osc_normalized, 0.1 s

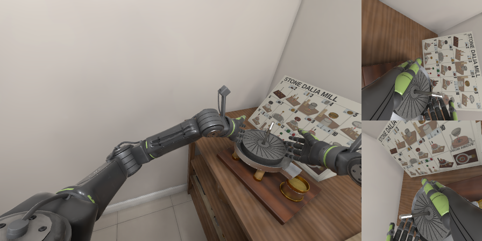R 579 -73 197, 34 93 -17, 72 -37 -59, 28, tips 56 104 74, 27 144 96, 4 150 106, -15 143 100, -37 121 87. L 576 -21 199, 33 -93 -15, -72 -35 61, 30, tips 55 -104 74, 26 -144 97, 4 -153 102, -16 -143 99, -38 -121 88. Base. Head 28 36. Camera 100 41 524, 72 38 -58, 47 -89 0

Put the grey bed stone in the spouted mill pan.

[0.004, -0.019, 0.001, -0.015, -0.003, -0.005, 0.42, 0.000, 0.000, 0.000, 0.000, 0.000, 0.000, 0.000, 0.000, 0.000, -0.008, 0.003, -0.003, 0.000, 0.000, 0.000, 0.008, 0.017, -0.002, 0.017, 0.001, 0.013, 0.39, 0.000, 0.000, 0.000, 0.000, 0.000, 0.000, 0.000, 0.000, 0.000, -0.002, -0.003, -0.006, -0.007, -0.003, -0.006, 0.000, 0.000, 0.000, 0.000, 0.000]
